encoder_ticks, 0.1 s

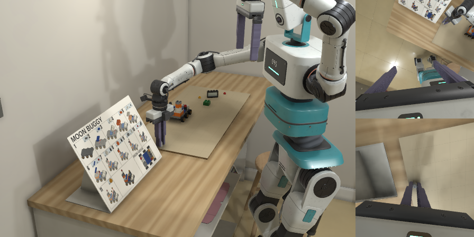R joints 74 23 -84 63 -103 83 -89, 573 -170 29, 0 0 -100, -78 -62 0, 15. L joints 162 30 -118 85 148 -110 50, 330 174 530, 0 0 -100, 0 -100 0, 128. Torso joints 384. Base. Camera 818 1492 923, -17 -89 -42, -98 19 0
2888,2310,1094,2759,877,2993,1035,15,3893,2384,704,3014,3737,797,2618,128,384,0,0,2048

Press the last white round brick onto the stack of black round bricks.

2897,2333,1098,2778,883,3003,1031,10,3893,2384,704,3015,3737,797,2618,128,384,0,0,2048
